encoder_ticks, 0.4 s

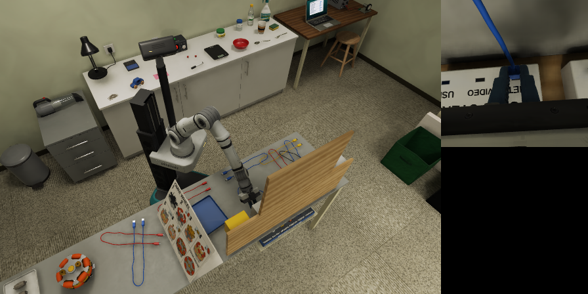R joints 21 35 113 -134 18 148, 637 -281 66, 55 -46 -69, 64 77 0, 14. Torso joints 420. Base. Camera 675 -973 1481, -21 59 -78, 95 33 -1
2292,2446,3337,527,2257,3736,14,420,0,0,2048

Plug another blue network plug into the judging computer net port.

2296,2460,3315,535,2250,3724,0,420,0,0,2048
